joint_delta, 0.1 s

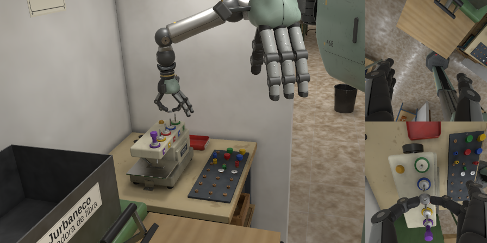R joints 89 61 -111 60 -70 10 -61, 531 -585 252, -1 0 -100, -88 48 1, 18, tips 0 -21 129, 23 85 141, 0 14 131, -23 85 141. L joints -17 140 38 113 -78 47 -128, 444 300 623, 0 0 -100, 0 -100 0, 126, tips 0 76 145, 23 -74 147, 0 -74 147, -23 -74 147. Torso joints 923. Base. Camera 678 895 803, -12 -92 -37, -99 16 -7

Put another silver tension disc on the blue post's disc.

R497491499480503506496485t500503499i500500500m500495498r500500500 B500500500
